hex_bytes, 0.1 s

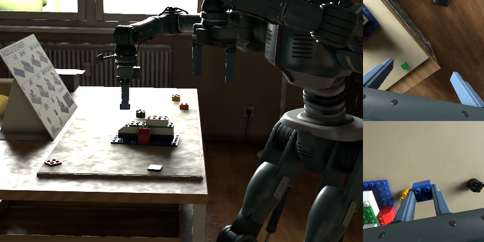R -166 430 1848, 0 100 0, -3 0 100, 30. L 83 266 1469, 0 100 0, 61 0 -79, 110. Base. Camera 520, 1 25 97, 100 -2 0

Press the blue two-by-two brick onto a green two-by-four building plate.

7B86DE7D58147F982CFEE800800800800800800000800800800
